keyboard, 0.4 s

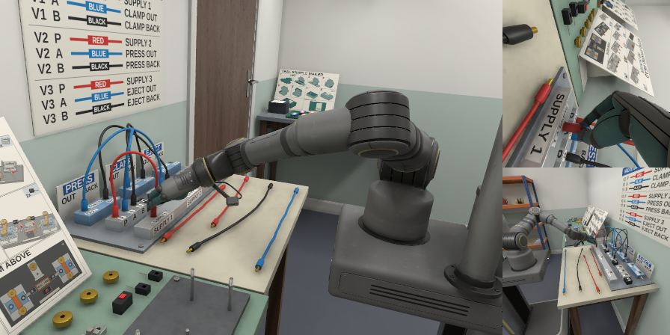R -184 338 732, -62 67 41, -65 -14 -75, 0, tips 9 36 104, 13 50 106, 6 37 56. Base. Camera 402, 2 31 95, 100 -7 0

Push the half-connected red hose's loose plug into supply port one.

> thumb 0 3 -2 index 1 -4 -3 middle 0 1 -1
